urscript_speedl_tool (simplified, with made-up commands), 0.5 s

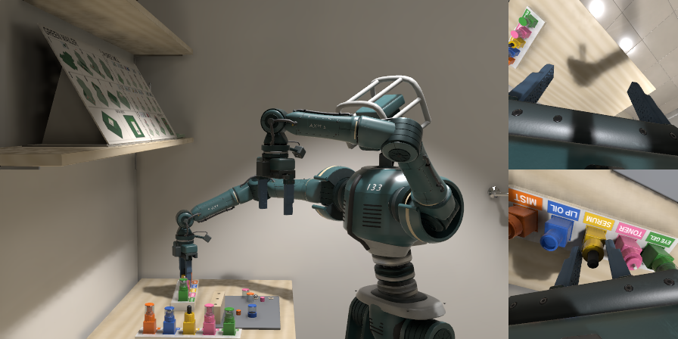R -249 542 2118, 1 100 1, 53 1 -85, 36. L 51 196 1434, 0 100 0, 48 0 -88, 110. Base. Camera 1485, 0 7 100, 100 0 0

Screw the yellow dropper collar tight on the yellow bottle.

right: speedl(in_tool([0.001, 0.001, 0.001, 0.00, 0.01, -1.87]), a=5)
right: rq_move(172)
left: speedl(in_tool([0.000, 0.000, 0.000, 0.00, 0.00, 0.00]), a=5)
left: rq_move(0)
set_base([0.000, 0.000, 0.000])
